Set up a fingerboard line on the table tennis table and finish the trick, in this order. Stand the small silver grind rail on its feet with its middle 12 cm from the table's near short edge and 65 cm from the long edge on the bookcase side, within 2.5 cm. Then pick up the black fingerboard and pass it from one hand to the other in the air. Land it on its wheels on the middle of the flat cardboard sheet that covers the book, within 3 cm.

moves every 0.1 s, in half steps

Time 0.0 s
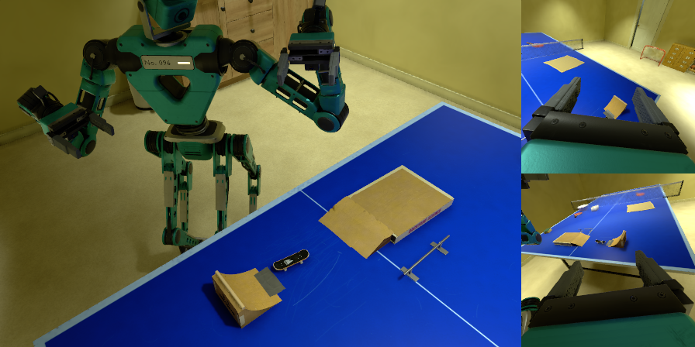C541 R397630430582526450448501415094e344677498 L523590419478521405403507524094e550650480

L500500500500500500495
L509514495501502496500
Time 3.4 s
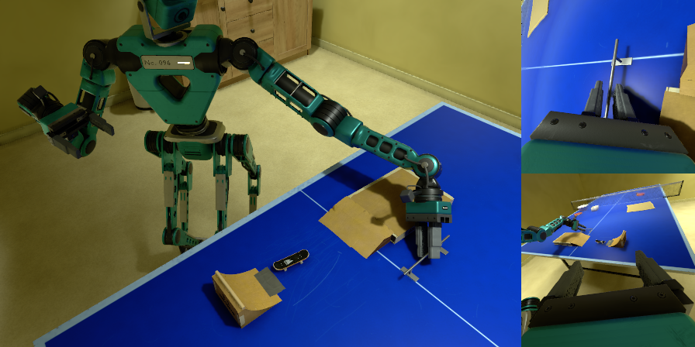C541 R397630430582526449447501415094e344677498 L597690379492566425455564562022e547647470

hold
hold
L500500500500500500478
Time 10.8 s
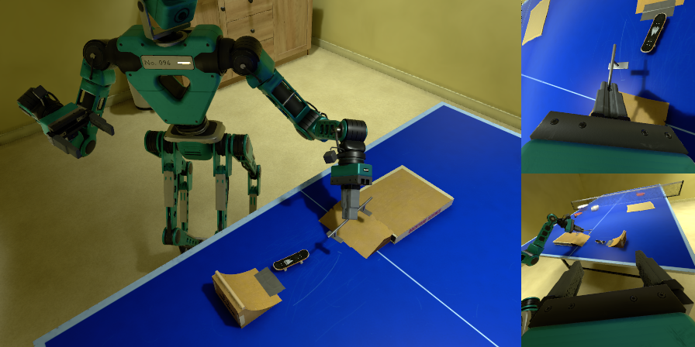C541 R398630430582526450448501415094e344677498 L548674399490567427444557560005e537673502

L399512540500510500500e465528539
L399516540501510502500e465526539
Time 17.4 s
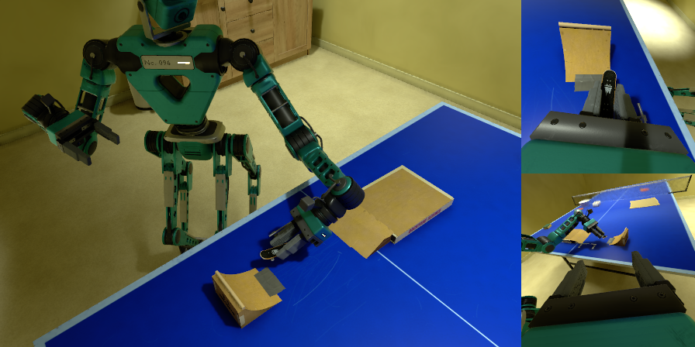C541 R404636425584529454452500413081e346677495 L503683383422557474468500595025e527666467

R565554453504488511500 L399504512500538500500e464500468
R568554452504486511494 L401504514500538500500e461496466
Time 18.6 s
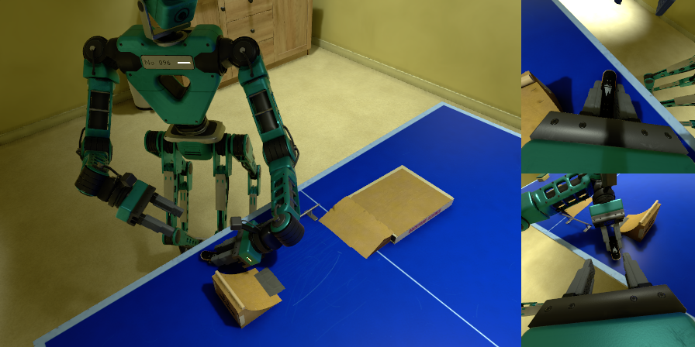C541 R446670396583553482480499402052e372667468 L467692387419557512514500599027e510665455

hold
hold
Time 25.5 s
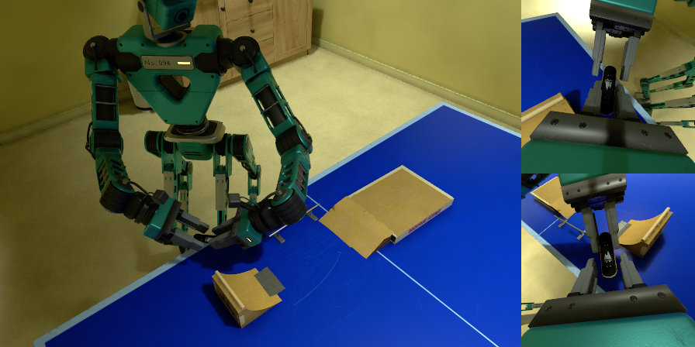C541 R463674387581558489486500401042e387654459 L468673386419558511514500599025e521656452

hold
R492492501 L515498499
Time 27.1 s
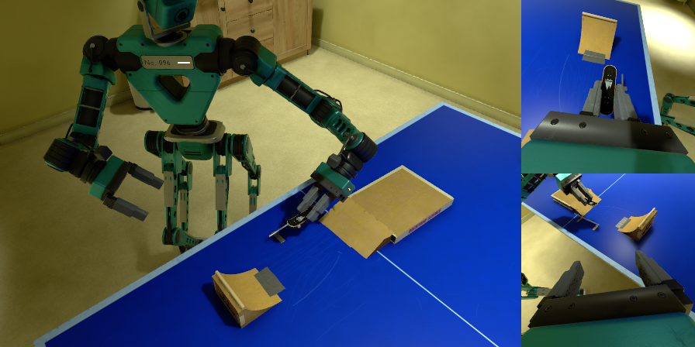C541 R435653400581558488486500401094e365660463 L526674403435557450439500579025e549660501

L584504531500462500500e492512559
R500500500 L586504531500464500500
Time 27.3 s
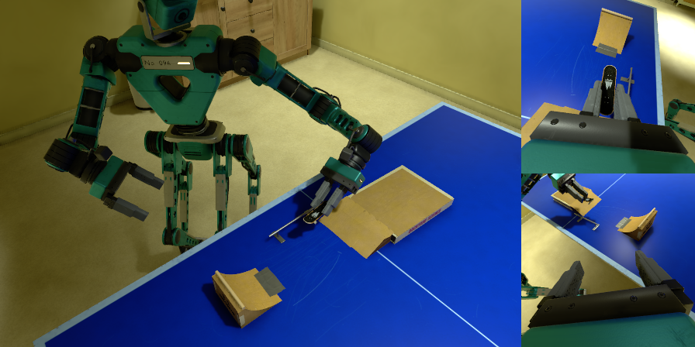C541 R435653400581558488486500401094e365660463 L535674407443557441428500569025e548662508

L584506531500464500500
L584506531502464499500
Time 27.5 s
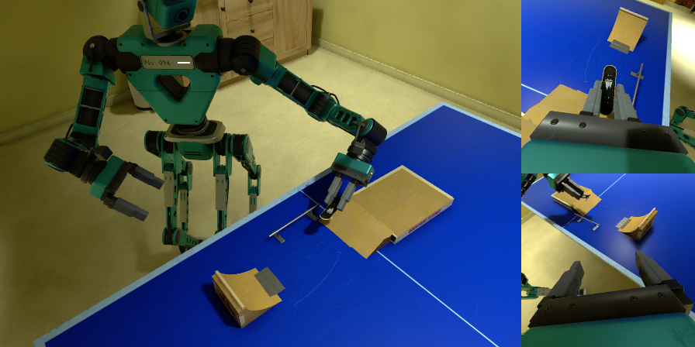C541 R435653400581558488486500401094e365660463 L545675410452557433419500559025e547663514

L587504532502464499500
L587504532500462500500
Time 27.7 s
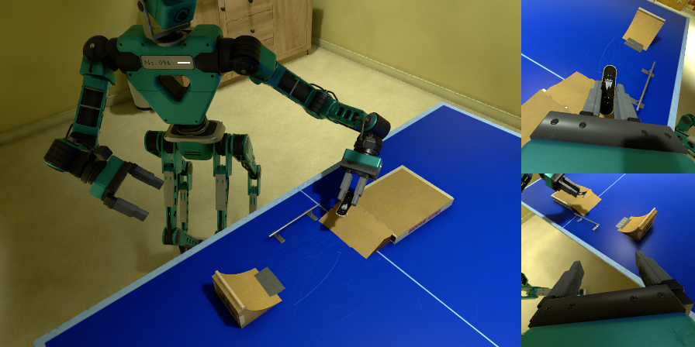C541 R435653400581558488486500401094e365660463 L552675413459557429414500550025e546663518

L587506532500462500500
L587504532500464500500
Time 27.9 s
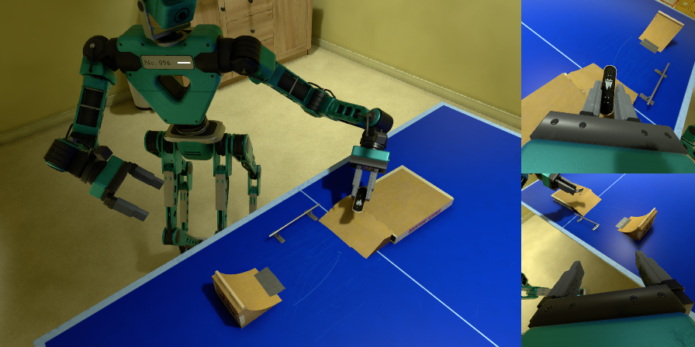C541 R435653400581558488486500401094e365660463 L562675417469557424407500537025e544664522

L587504534500464500500
L588504536500462500500
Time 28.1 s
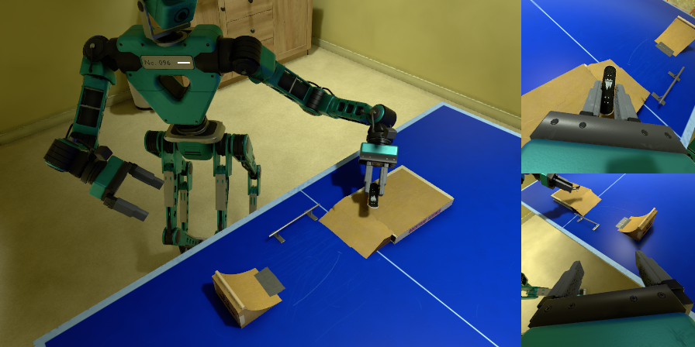C541 R435653400581558488486500401094e365660463 L574676422483557420402500521025e543664524

L587504534500462500500e490506514
L578514531500466500500e490510508
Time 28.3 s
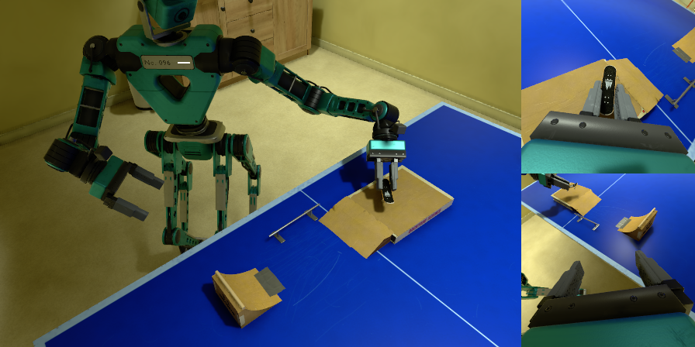C541 R435653400581558488486500401094e365660463 L583676426494557418400500507025e542665526

L561530524501474502500
L537538515500484500500
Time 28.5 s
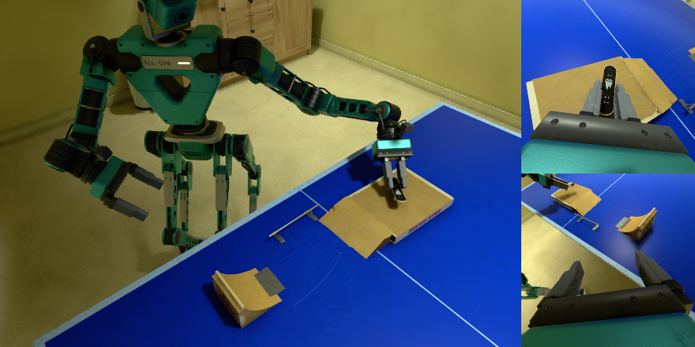C541 R435653400581558488486500401094e365660463 L590679428502557418400499496025e541666527

L515534508
L503524501500498500500
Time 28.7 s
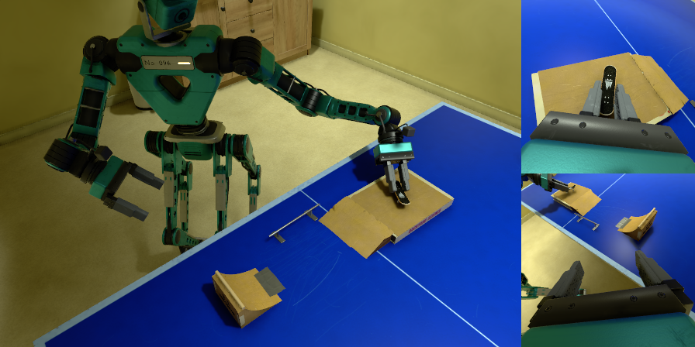C541 R435653400581558488486500401094e365660463 L592683429505557418400499493025e540667527

L499512498
L500504500500500500523
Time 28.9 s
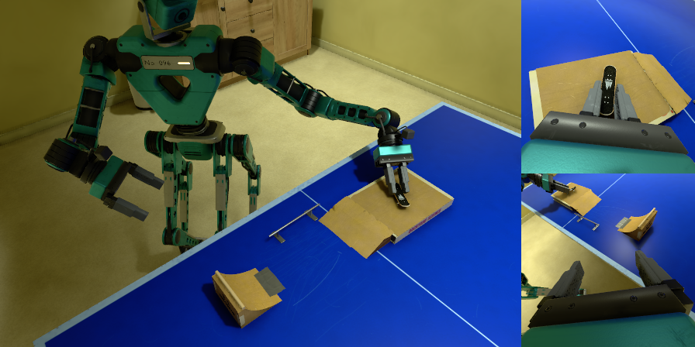C541 R435653400581558488486500401094e365660463 L592685429505557418400499493025e539667527

hold
hold
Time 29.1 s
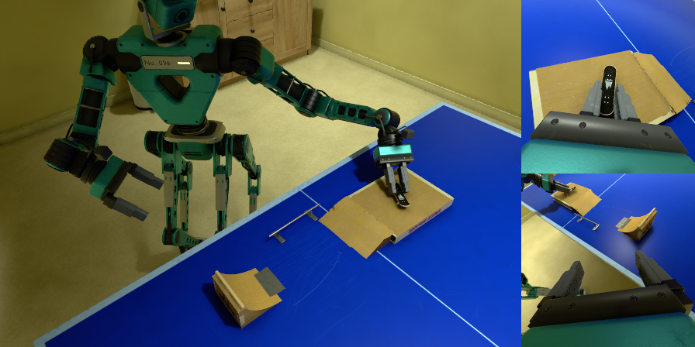C541 R435653400581558488486500401094e365660463 L592685429505557418400499493026e539667527

hold
hold
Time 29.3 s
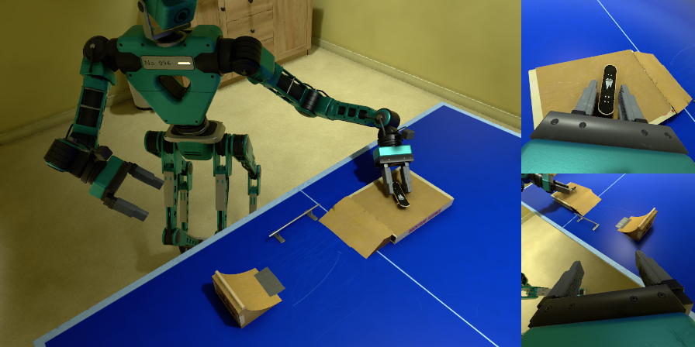C541 R435653400581558488486500401094e365660463 L592685429505557418400499493039e539667527

hold
hold
hold
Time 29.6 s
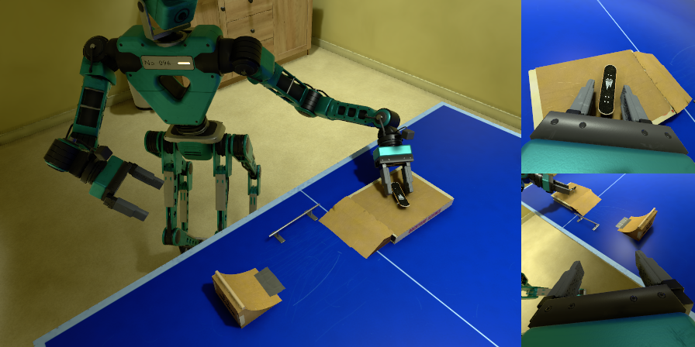C541 R435653400581558488486500401094e365660463 L592685429505557418400499493048e539667527

L499478509
L498454520500500500515
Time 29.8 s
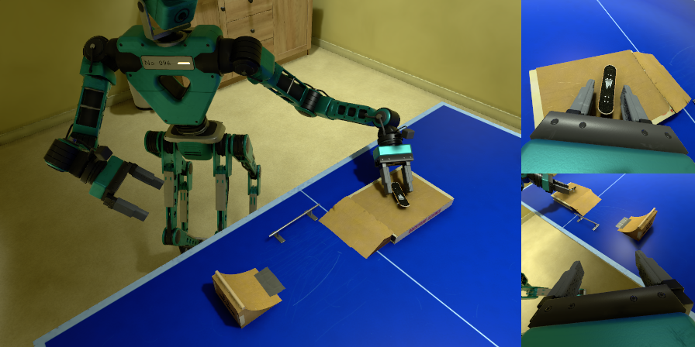C541 R435653400581558488486500401094e365660463 L592683430505557418400499493048e540667527

L497434535
L497424549500500500537
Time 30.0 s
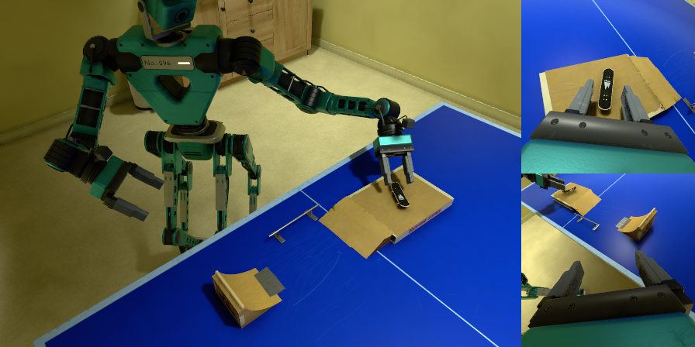C541 R435653400581558488486500401094e365660463 L592676434505557418400499493055e540665530

L498424558
L497432556500500500530
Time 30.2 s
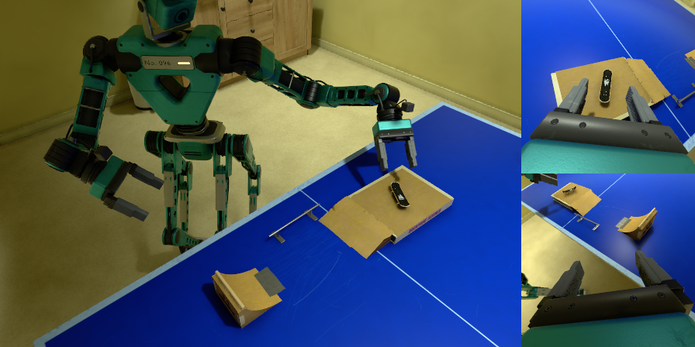C541 R435653400581558488486500401094e365660463 L592668440505557418400499493073e541663534

L497450543
L497468528
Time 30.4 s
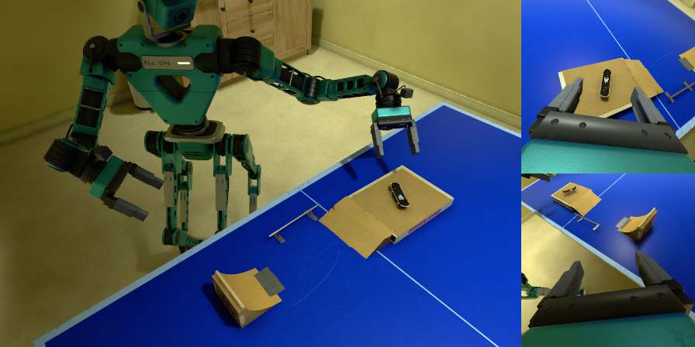C541 R435653400581558488486500401094e365660463 L591662445506557418400499493091e540661537

L498484513
L501496504
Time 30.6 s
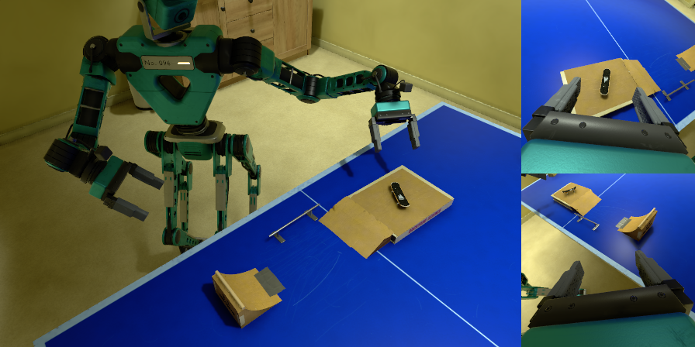C541 R435653400581558488486500401094e365660463 L591660447505557418400499493094e540661538

hold
hold
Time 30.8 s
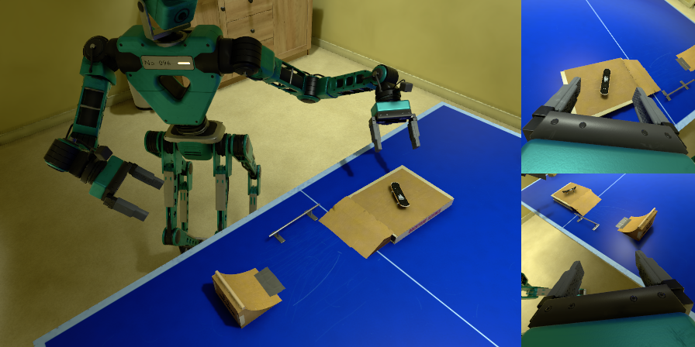C541 R435653400581558488486500401094e365660463 L591660447505557418400499493094e540660538

hold
hold
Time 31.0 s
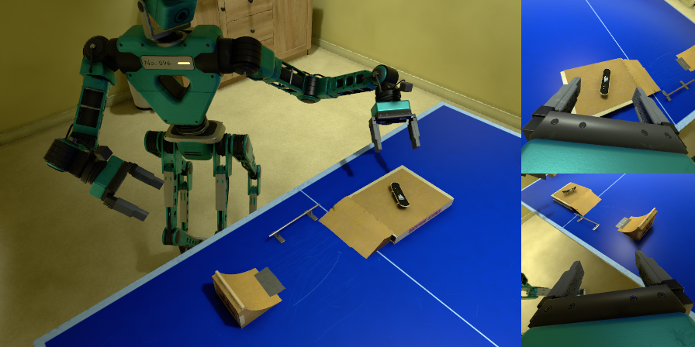C541 R435653400581558488486500401094e365660463 L591660447505557418400499493094e540660538

hold
hold
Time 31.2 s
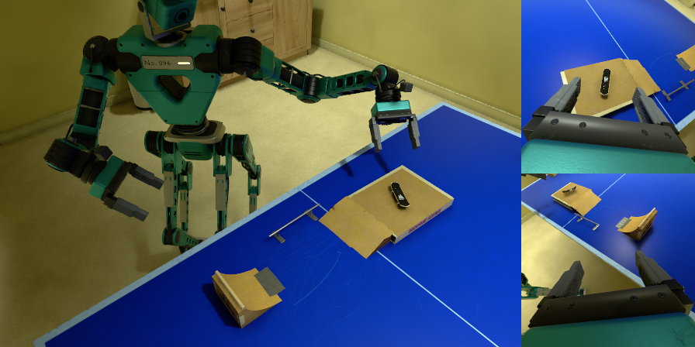C541 R435653400581558488486500401094e365660463 L591660447505557418400499493094e540660538

hold
hold
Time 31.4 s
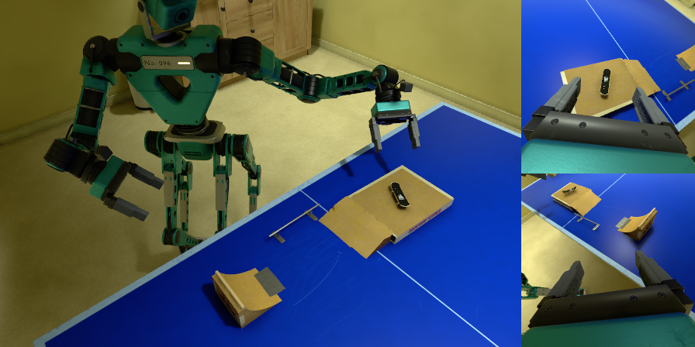C541 R435653400581558488486500401094e365660463 L591660447505557418400499493094e540660538

done
